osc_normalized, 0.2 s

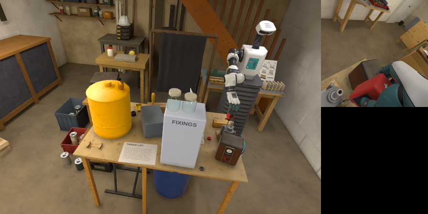R 720 -217 316, 1 -3 -100, 88 48 0, 34, tips 25 25 124, 19 75 126, 3 72 125, -13 64 121, -28 68 109. Base. Camera 1838 -522 1038, -80 -15 -57, -22 97 5

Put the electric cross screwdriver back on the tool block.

[0.001, -0.010, 0.006, 0.001, 0.001, -0.013, 0.61, 0.006, -0.003, 0.003, 0.001, -0.009, -0.006, 0.000, -0.008, 0.000, 0.000, 0.000, 0.000, 0.000, 0.000, 0.000, 0.000, 0.000, 0.000]
